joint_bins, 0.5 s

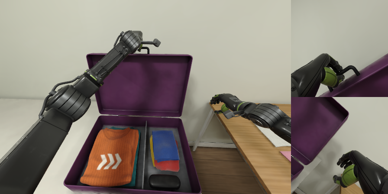R joints 33 76 -32 112 42 -39 41, 554 -373 306, 47 3 -88, 88 8 47, 34, tips 15 22 125, 21 71 125, 4 71 125, -12 72 122, -27 73 109. L joints 92 4 -56 52 14 -53 47, 779 33 555, 71 -3 -70, -70 3 -71, 0, tips 15 -34 124, 22 -48 124, 5 -49 124, -13 -51 122, -27 -52 110. Torso joints 473. Base. Head 0 36. Camera 114 -2 697, 81 0 -59, 0 -100 0

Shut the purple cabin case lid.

128 128 128 128 128 128 128 91 128 128 128 128 128 128 128 128 128 128 128 128 128 128 128 120 144 132 182 126 92 133 0 127 127 127 128 128 128 128 128 128 128 128 128 128 128 128 128 128 128 128 128 128
